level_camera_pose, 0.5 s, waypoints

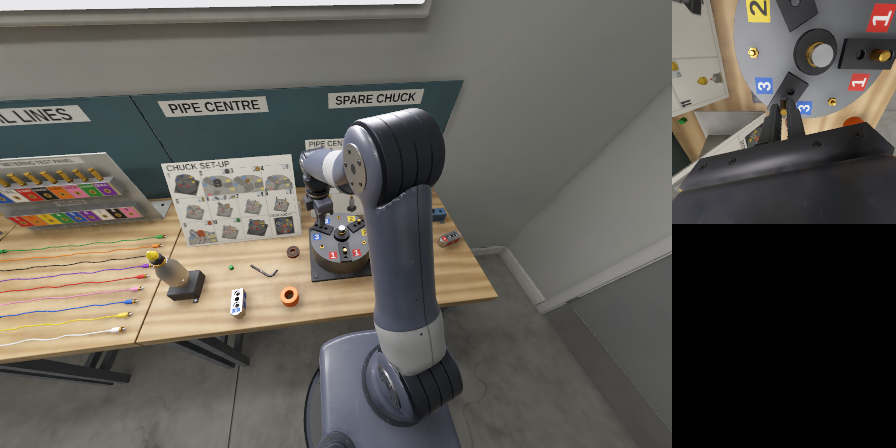R -51 563 487, 0 100 0, 42 0 -91, 11. Base. Head -5 50. Camera 699, 0 77 64, 100 0 0
R487641372500600500542500409011 B500500500 E500500

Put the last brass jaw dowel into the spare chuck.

R487642371500600500542499409000
